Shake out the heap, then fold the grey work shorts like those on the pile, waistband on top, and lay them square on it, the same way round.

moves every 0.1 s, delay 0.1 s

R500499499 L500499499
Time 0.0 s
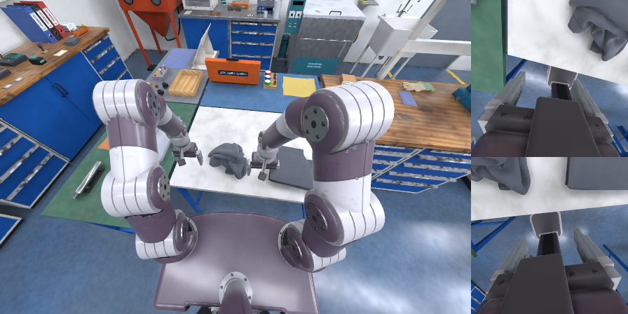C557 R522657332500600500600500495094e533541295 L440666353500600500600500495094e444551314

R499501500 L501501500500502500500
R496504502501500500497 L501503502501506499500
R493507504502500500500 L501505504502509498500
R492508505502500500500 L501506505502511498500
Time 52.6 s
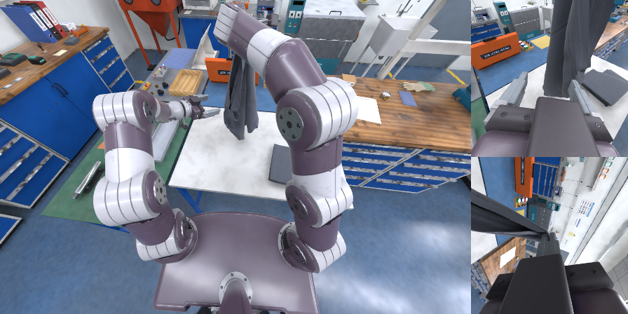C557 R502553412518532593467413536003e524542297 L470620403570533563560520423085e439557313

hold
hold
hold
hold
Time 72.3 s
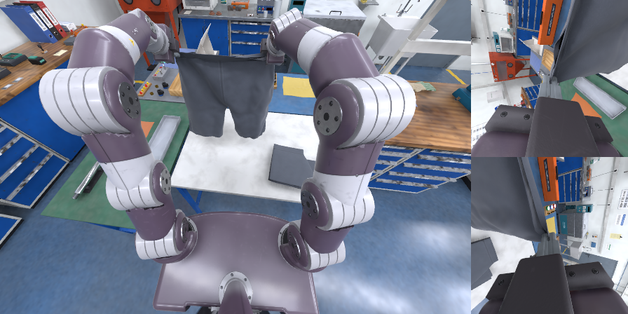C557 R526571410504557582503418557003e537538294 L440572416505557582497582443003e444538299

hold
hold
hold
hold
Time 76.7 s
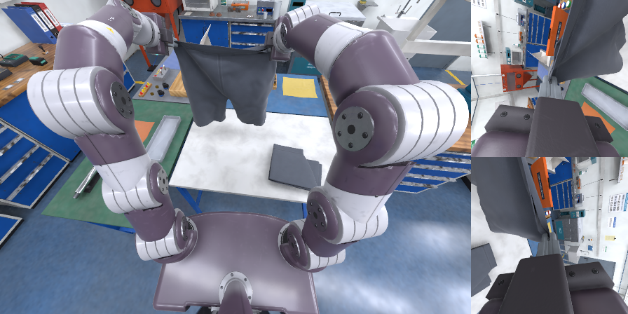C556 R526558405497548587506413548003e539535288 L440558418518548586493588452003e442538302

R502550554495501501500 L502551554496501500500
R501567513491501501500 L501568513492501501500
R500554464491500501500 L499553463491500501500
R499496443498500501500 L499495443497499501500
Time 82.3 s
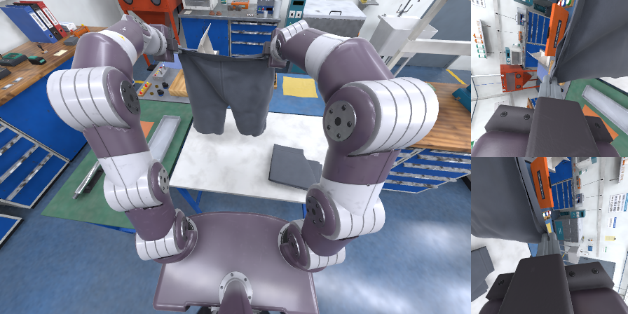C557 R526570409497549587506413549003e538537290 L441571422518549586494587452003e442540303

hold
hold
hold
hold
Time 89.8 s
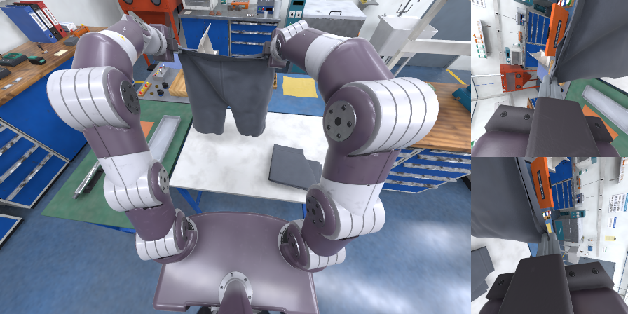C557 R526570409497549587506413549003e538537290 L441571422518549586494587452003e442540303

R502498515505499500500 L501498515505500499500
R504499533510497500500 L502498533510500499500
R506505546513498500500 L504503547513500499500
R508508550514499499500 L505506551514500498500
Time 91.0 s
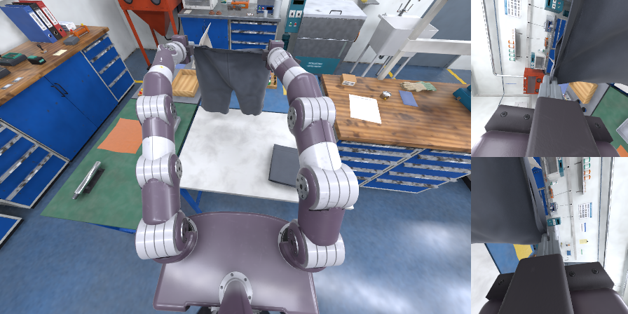C557 R531584449495521598503402521003e539567322 L445585463520521596497598479003e440576337

R499536474487500501500 L497536473488500502500
R498538466485500502500 L496538464486500502500
R497536464485500502500 L496537461485500502500
R496536464486501502500 L495536462485501502500
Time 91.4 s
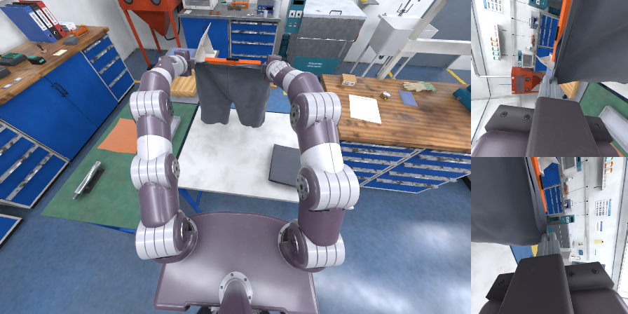C557 R531601440494539592505408540003e539558319 L444602453519538590495592462003e440566331

R496534466486501501500e498483494 L495534466486501501500e498493494
R495532468487500501500e498486495 L496532468487500501500e498491491
R495531469488500502500e499492495 L496530468488500501500e500494496
R496532466487500502500e499498498 L496532465487501501500e498490493
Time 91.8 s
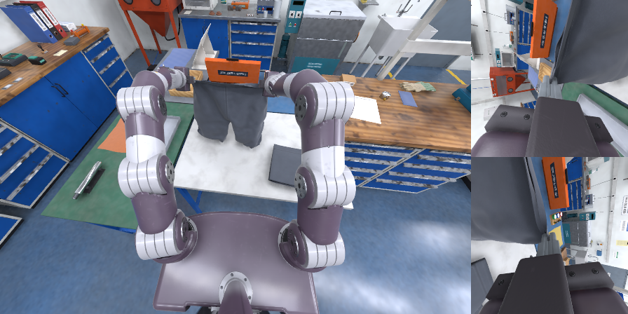C557 R529615428493554584507417555003e538554316 L442616441519554582493584447003e440562327

R496537461486500501500e499496495 L495537459486501502500e498495497
R495539459486499502500e499497496 L495539458487500502500
R495539459487499502500e498499497 L495539458488500501500
R495538460489499502500e498501497 L495539459489500501500e496496496
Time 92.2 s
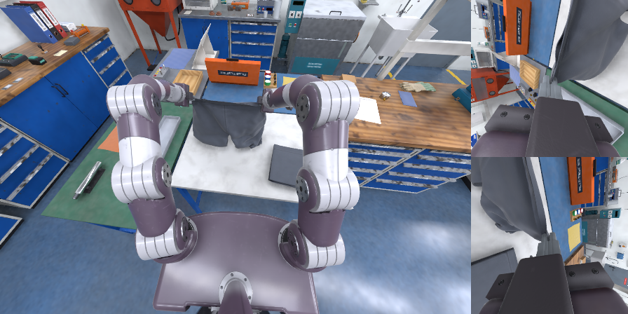C557 R527632410492570571510430571003e537551313 L440634423518570569491571431003e438559322

R495538460490499502500e498505497 L496539459490501501500e496496500
R496539459490499502500e500504499 L496539459490501501500e495500499
R497540458490500501500 L495539458490500501500
R496546452490500501500 L496539458491500501500
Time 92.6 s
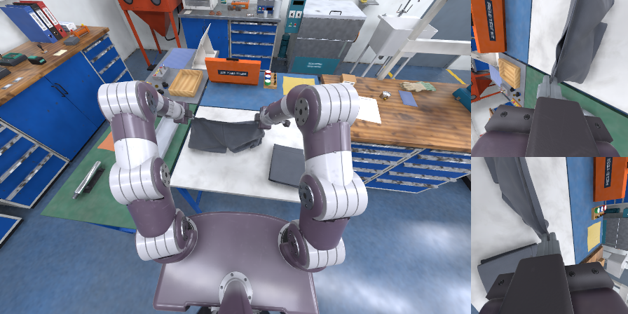C557 R524646396490579560511441580003e536552310 L437650406517579559489561421003e437557321

R496543454492500501500 L496539458493500500500
R496539457493500501500 L496538459494500500500
R496537460494500501500 L496536461495500501500
R496535463494500501500 L496534463495500501500
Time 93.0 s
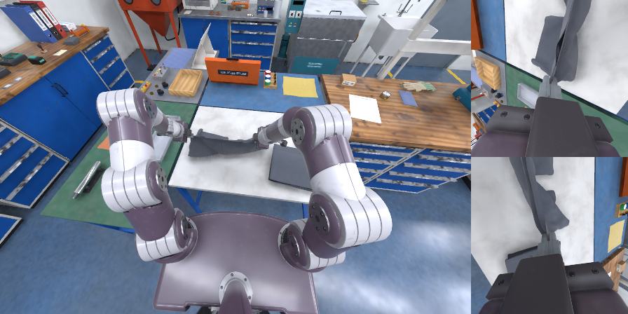C557 R522665377489585551512450586003e536563303 L435667389517585551489553416003e434562319

R496532466495499501500 L497531466495500501500
R497529469496500500500 L497528469496500501500
R498525472496500500500 L497524472497500501500
R498520477 L498519477498500500500
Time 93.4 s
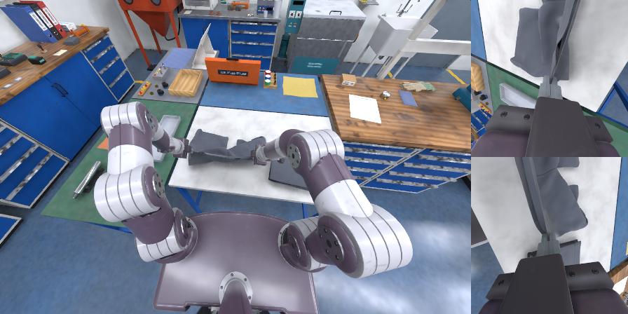C557 R520678364489588546512455589003e535570298 L434679376516587546489548413003e433568317

R499515483498500500500 L499515483498500500500
R500508490498500500500 L500508490
L500503496e501502499
L500499499499500500500e501500500
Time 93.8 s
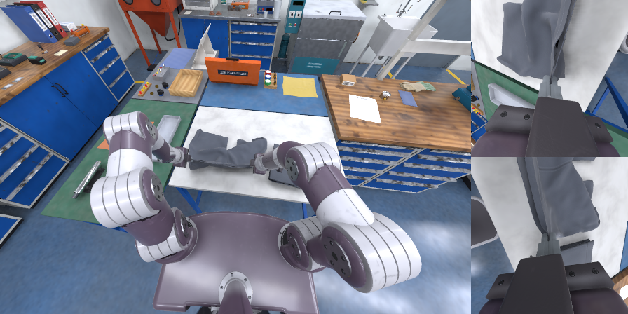C557 R520685357488590543512458590003e535575295 L433686369516588544489546412003e432572316

Le501499500
hold
hold
hold
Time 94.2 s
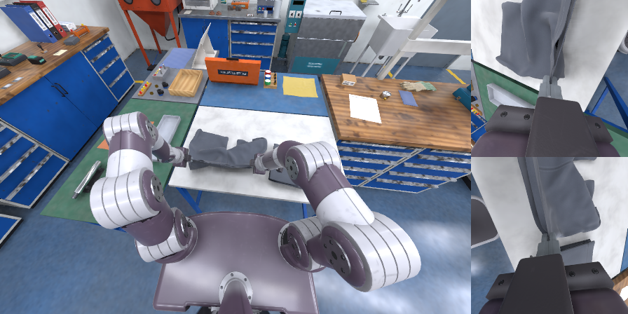C557 R520684357488590542512459590003e535574295 L433686369516589543489545411003e432572315

R500499498499500500500
L500499498
hold
hold
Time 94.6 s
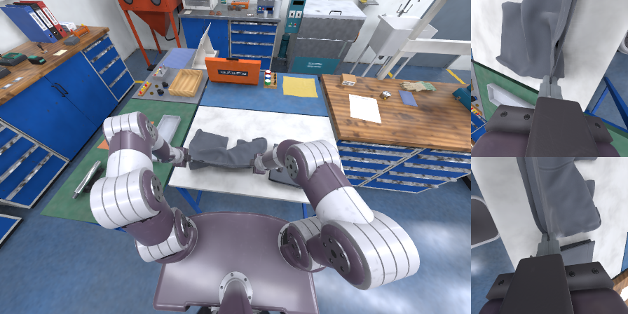C557 R520684357488590542512460591003e535574296 L432686369516589543489545411003e432572315

hold
hold
R502490505499500500500 L502490506499501499500
R503481512498500501500 L503480513498501498500
R503477516 L504476516498501498500
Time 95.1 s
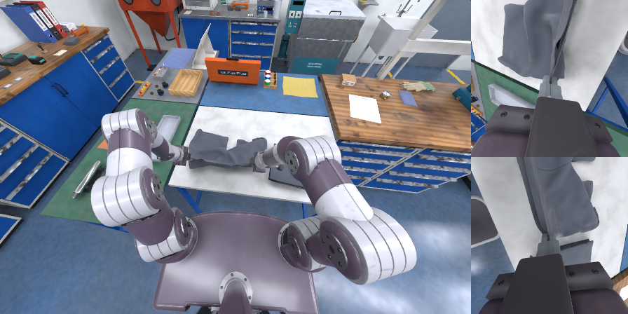C557 R520681359488590541512460591003e535572297 L433683371517589542488544411003e432570316

R504475518498500500500 L504474517498501499500
R504472519 L504471518
R504470520 L504471519499501499500
R504472519 L504472519
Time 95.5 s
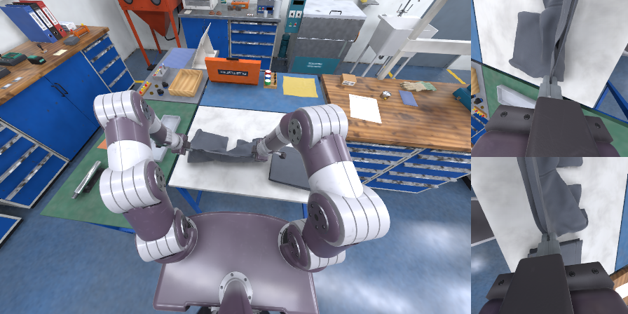C557 R521670367488591539512463592003e535560307 L435671379519590540488542410003e433561320

R504475517500500500500 L503475517
R504475517 L503475516
R504471520501500500500 L504470519501500499500
R506465523503500499500 L505465523502500499500
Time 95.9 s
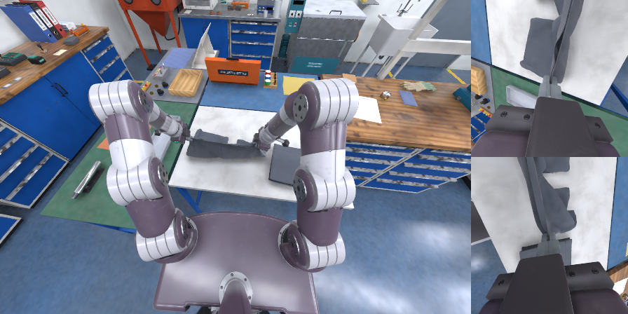C557 R523659375487591538512463592003e536550312 L436660387520590539488542410003e435555320

R507461525505501499500 L505462524504500499500
R507460526507501499500 L505461525506500500500
R507460526509500498500 L505460527508499500500
R506460527510500498500 L506460527510499499500
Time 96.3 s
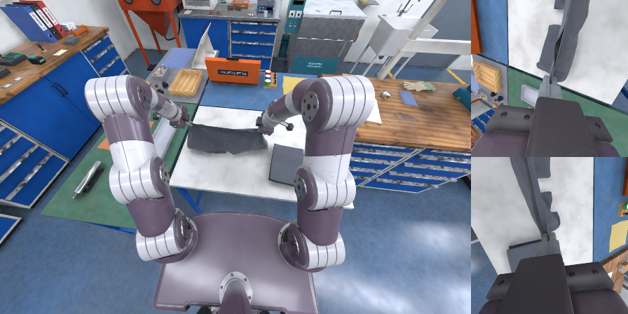C557 R525640388489587547511454588003e538545307 L438642400520586547488549414003e438551318

R506460527510500499500 L506459527511500499500
R506459527511500499500 L506459528511500499500
R507460527512500498500 L505459528511499499500
R507461527512500498500 L505460528511499499500
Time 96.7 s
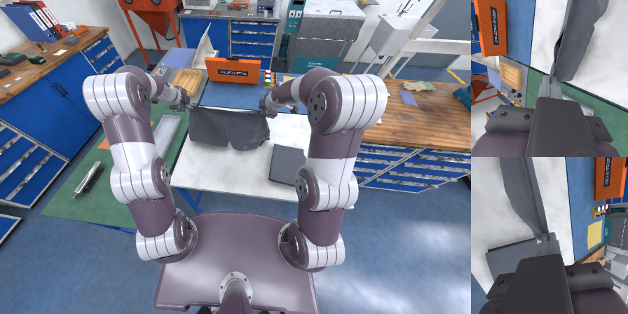C557 R527625399490580559510442581003e539544305 L441627411521579558490560421003e439549316

R506461528513500498500 L506460528512500499500
R506461527514501498500 L506461528513500499500
R507462526514501498500 L505461528514499499500
R507464525514500498500 L505462526514499499500
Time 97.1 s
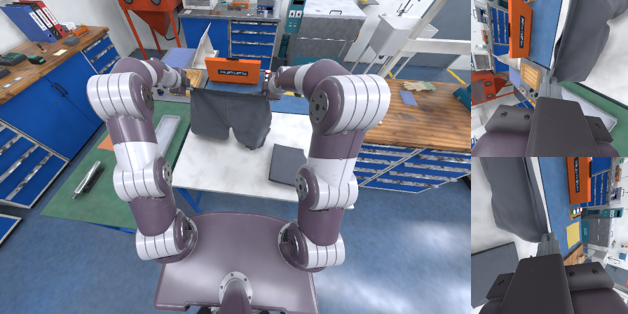C557 R530609412493568573509428569003e539544304 L443610424521568570491573433003e440550317

R506465525513500499500 L505464526513500499500
R506467525512500499500 L505466526512500498500
R506469525511500498500 L505469526511500498500
R506473524510500499500 L504471525510500499500
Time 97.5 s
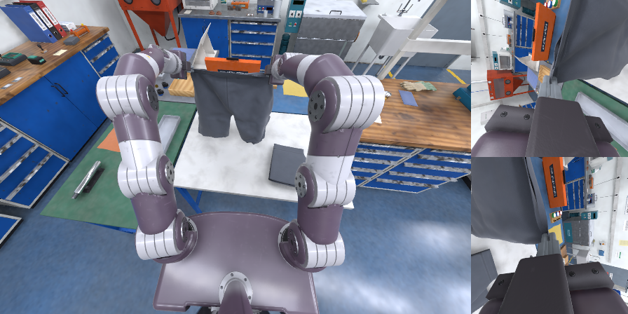C557 R532593425494553584507416554003e540546308 L446594438523553582493585447003e441553321

R506474524510500499500 L504472525510500499500
R505476522509500499500 L504475523509500499500
R505479520507500499500 L503478522508500499500
R504482517506501499500 L503481518506500499500
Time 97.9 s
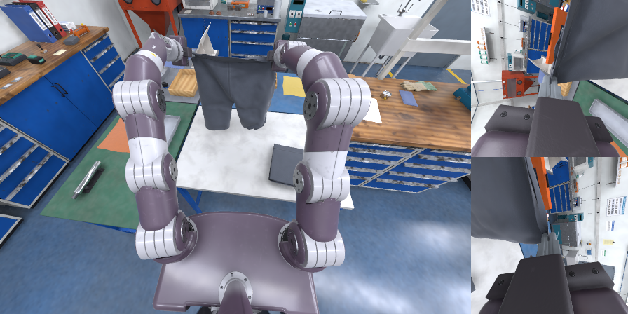C557 R534584434494544589506411545003e541549312 L448584447523544587494590457003e441558326

R502489509 L501489509504499499500
R501496501502500500500 L500495502
hold
hold
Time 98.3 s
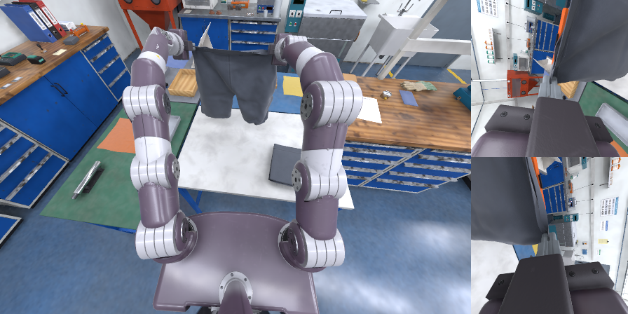C557 R535580438494541591505409541003e541553315 L448580451523540589495592460003e441564330

B501500500
L500500498 B506500500
B516500500
B526500499
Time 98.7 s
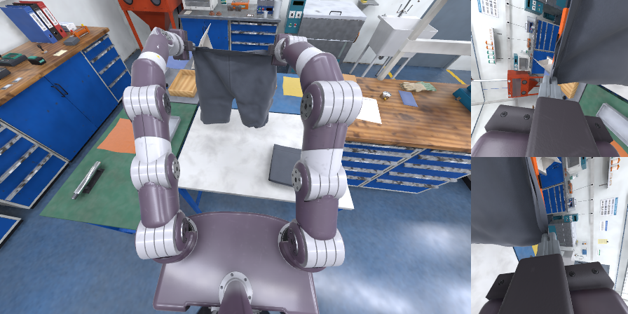C556 R535579439494540591505409541003e541553318 L448580452523539589495592461003e441564333

B535500499
B543500499
B548500498
B551500498
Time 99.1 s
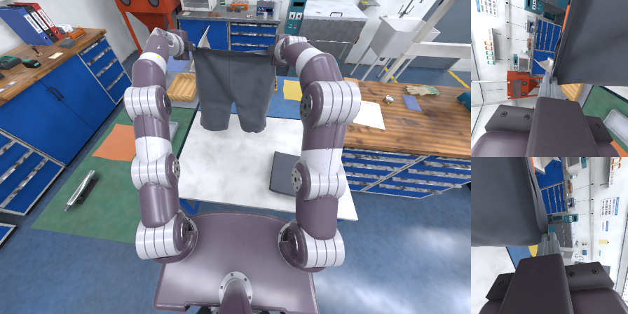C557 R535581439494541591505409541003e541553316 L448581452523540589495592460003e441565331

B553500499
B552500499
B549500498
B544500498
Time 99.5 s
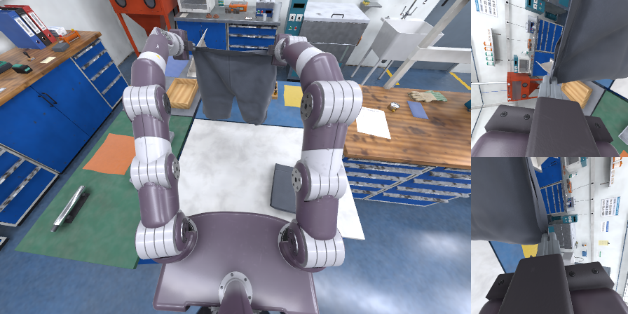C557 R534581438494541591505409541003e541552315 L448581451523540589495592460003e441564329

B537500499
B528500500
B518500500
hold
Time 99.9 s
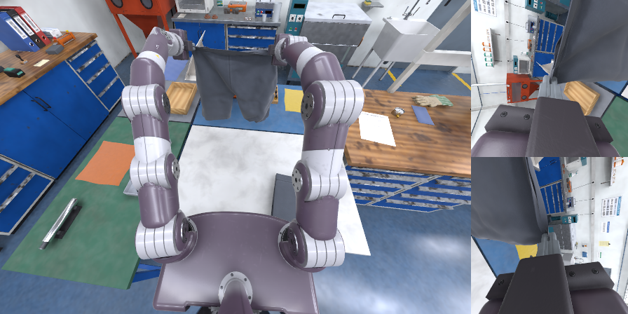C557 R534581437494541591505409541003e541552313 L448581450523540589495592460003e441563328

hold
hold
hold
hold
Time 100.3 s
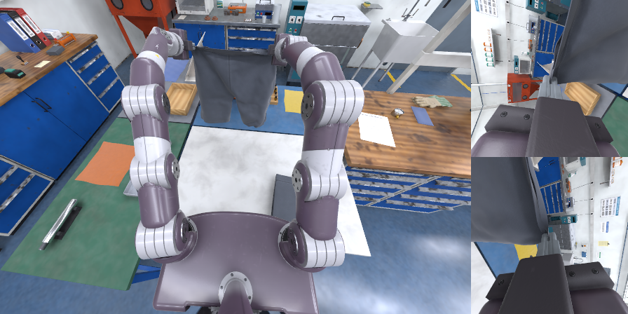C557 R534580438494541591505409541003e541552316 L448580451523540589495592460003e441564331

hold
hold
hold
hold
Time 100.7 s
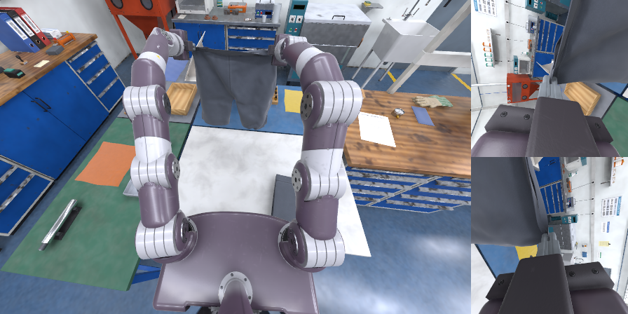C557 R534581438494541591505409541003e541553315 L448581451523540589495592460003e441564330

hold
R501499499500500500500
hold
hold
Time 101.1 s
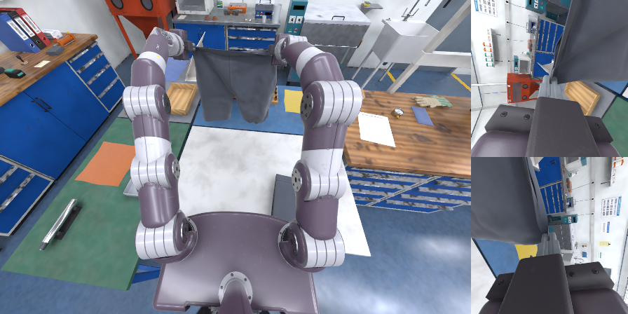C557 R534580438494541591505409542003e541553316 L448581451523540589495592460003e441564330

hold
hold
hold
hold
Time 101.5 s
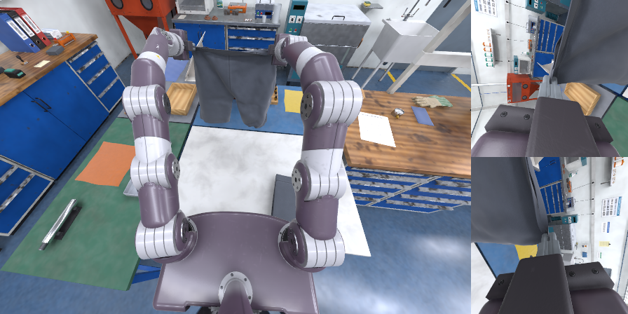C557 R534580438494541591505409542003e541553315 L448581451523540589495592460003e441564330

R501499498
hold
hold
hold
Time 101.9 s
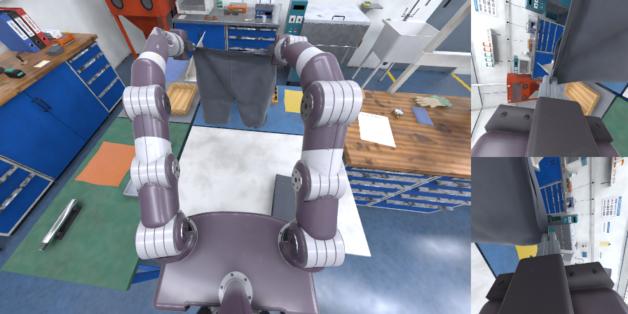C557 R534580438494541591505409542003e541553315 L448581451523540589495592460003e441564330

hold
hold
hold
hold
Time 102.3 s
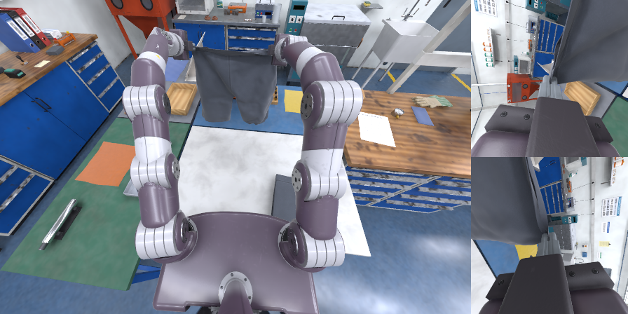C557 R534580438494541591505409542003e541553315 L448581451523540589495592460003e441564330

hold
hold
hold
hold
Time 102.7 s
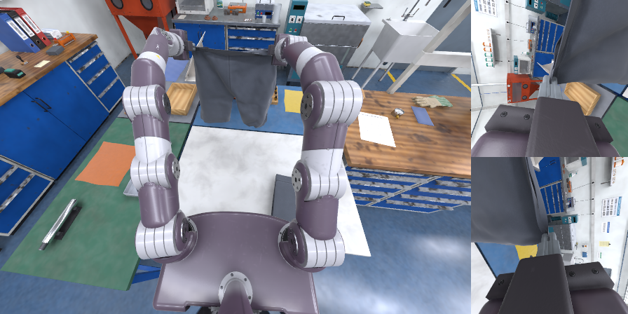C557 R534580438494541591505409542003e541553315 L448581451523540589495592460003e441564330

hold
hold
hold
hold
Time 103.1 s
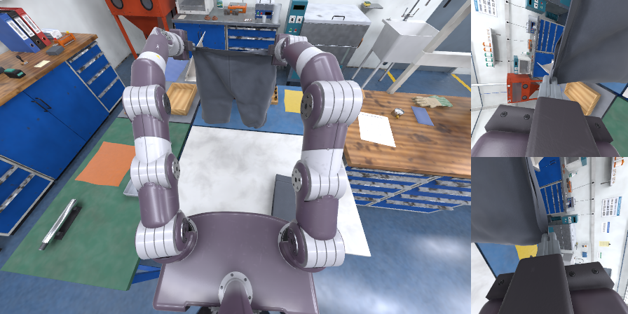C557 R534580438494541591505409542003e541553315 L448581451523540589495592460003e441564330

hold
hold
hold
hold
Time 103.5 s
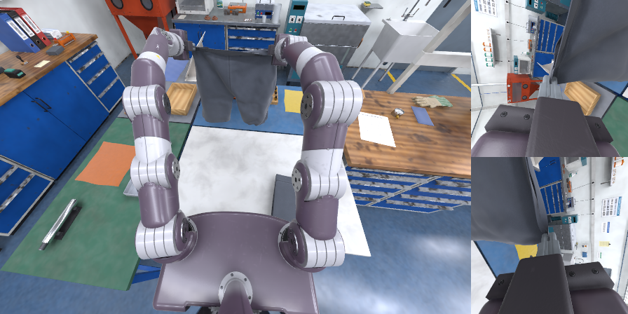C557 R534580438494541591505409542003e541553315 L448581451523540589495592460003e441564330

hold
hold
hold
hold
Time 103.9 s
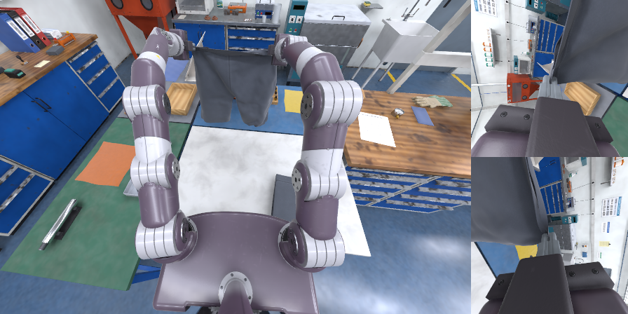C557 R534580438494541591505409542003e541553315 L448581451523540589495592460003e441564330

hold
R496510498499501500500 L494511496498499500500
R492522498497501500500 L489524494496499501500
R494527495495500500500 L491528492495500501500
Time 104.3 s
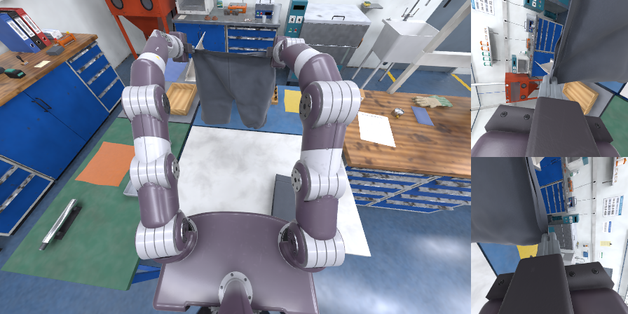C557 R532585438495544590506410544003e540553316 L446586450522543588495590457003e440564330

R498528491494500500500 L496528489494500501500
R500528485493501500500 L499529484493500501500
R501529479491500501500 L499528478491500501500
R499525472490500501500 L497526471490500501500
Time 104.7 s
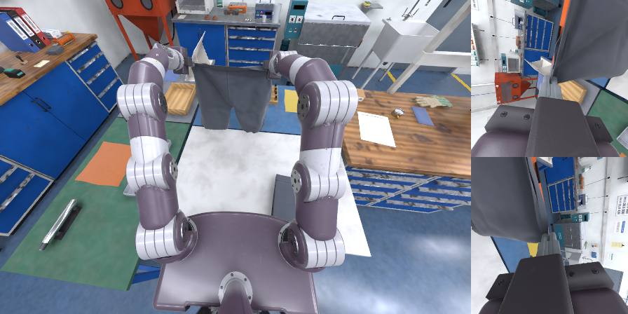C557 R531599432494553584507416554003e539552315 L444600444522552582494585448003e440561327

R498522466490500501500 L496523465491500501500
R497521463490500501500 L496522462490500501500
R496521461490500501500 L496522460489500501500
R497521460489500501500 L496521459489500501500
